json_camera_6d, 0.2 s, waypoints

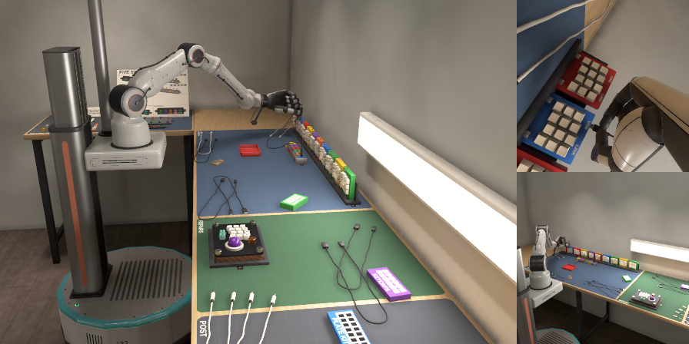R 224 -307 2345, 90 31 -31, 41 -32 86, 0, tips 25 52 155, 26 78 157, 9 65 89, -15 62 79, -32 59 72. Base. Camera 659, 1 -94 -35
{"arm": {"position": [0.224, -0.307, 2.345], "rotation": [-0.168, 0.895, 0.414, 0.406, -0.321, 0.856], "gripper": 0.000, "thumb": [0.025, 0.052, 0.155], "index": [0.026, 0.078, 0.157], "middle": [0.009, 0.065, 0.089], "ring": [-0.015, 0.062, 0.079], "little": [-0.032, 0.059, 0.072]}, "base": [0.000, 0.000, 0.000]}

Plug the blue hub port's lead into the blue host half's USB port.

{"arm": {"position": [0.225, -0.304, 2.345], "rotation": [-0.176, 0.893, 0.414, 0.392, -0.322, 0.862], "gripper": 0.000, "thumb": [0.027, 0.067, 0.147], "index": [0.028, 0.067, 0.152], "middle": [0.009, 0.064, 0.089], "ring": [-0.015, 0.061, 0.079], "little": [-0.031, 0.059, 0.072]}, "base": [0.000, 0.000, 0.000]}
